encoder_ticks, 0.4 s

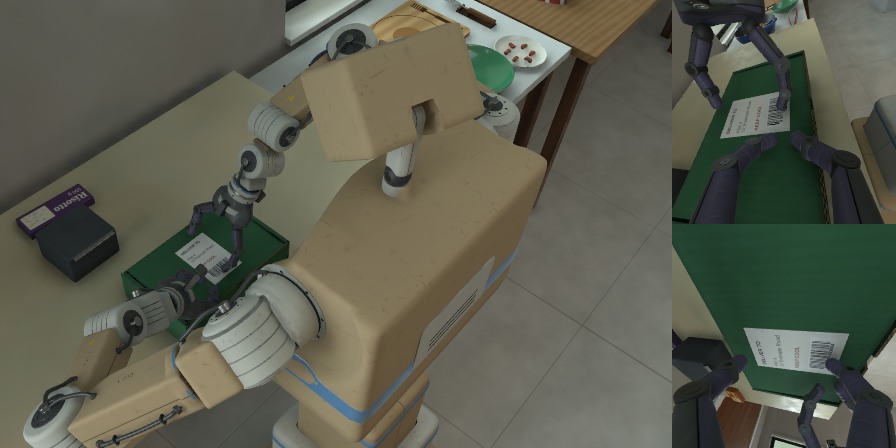R joints 89 9 -115 93 -37 -13 -7, 411 7 104, 22 42 -88, -98 10 -19, 90, tips 0 -51 146, 0 56 146. L joints 42 46 -74 110 -29 -10 119, 349 73 95, 23 -76 -61, -96 -6 -29, 13, tips 0 15 146, 0 -14 146. Torso joints 567. Base. Camera -350 653 1310, 38 -54 -75, -76 -64 7
3063,2151,734,3111,1624,1905,1974,90,0,-51,146,0,56,146,2526,2575,1202,3303,1715,1933,3403,13,0,15,146,0,-14,146,567,0,0,2048

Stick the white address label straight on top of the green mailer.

3057,2152,732,3132,1621,1882,1982,87,0,-51,146,0,53,147,2524,2571,1200,3297,1717,1930,3398,16,0,17,147,0,-14,146,567,0,0,2048
